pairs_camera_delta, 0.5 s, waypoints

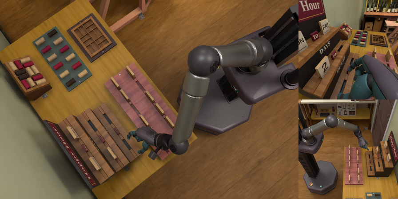R -63 194 1285, -47 51 72, -61 -78 15, 41, tips 16 8 124, 15 85 125, 6 44 70, -10 40 62, -22 40 57. Base. Camera 1465, 0 -20 -98

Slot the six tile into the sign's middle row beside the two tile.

position x=+198 y=-34 z=+82 rotation rx=+0.1 ry=+0.2 rz=-0.1 thumb thumb_x=-1 thumb_y=+0 thumb_z=+0 index index_x=+0 index_y=+0 index_z=+0 middle middle_x=+0 middle_y=+0 middle_z=+3 ring ring_x=+0 ring_y=+0 ring_z=+3 little little_x=+1 little_y=+0 little_z=+3 | base forward=+0 left=+0 turn_left=+0.0
